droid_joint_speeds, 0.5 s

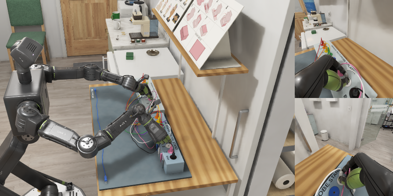R joints 72 33 -56 72 23 -86 113, 707 -314 123, 55 15 -82, 26 -97 0, 1, tips 14 35 125, 16 57 126, 6 45 62, -10 43 56, -22 42 51. L joints 84 8 -78 61 30 -93 133, 704 95 122, 55 -15 -82, -27 -96 0, 0, tips 16 -37 124, 16 -58 126, 7 -45 63, -10 -43 56, -22 -42 51. Torso joints 416. Base. Camera 342 -1471 1148, 18 82 -54, 98 -20 2

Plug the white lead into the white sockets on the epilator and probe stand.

[-0.06, 0.00, 0.00, 0.01, -0.03, 0.03, 0.03, 1.00, 0.000, 0.000, 0.000, 0.000, 0.000, 0.000, 0.000, 0.000, 0.000, 0.000, 0.000, 0.000, 0.000, 0.000, 0.000, -0.05, -0.02, -0.01, -0.04, -0.03, 0.05, 0.02, 0.99, 0.000, 0.000, 0.000, 0.000, 0.000, 0.000, 0.000, 0.000, 0.000, 0.000, 0.000, 0.000, 0.000, 0.000, 0.000, 0.000, 0.000, 0.000, 0.000]
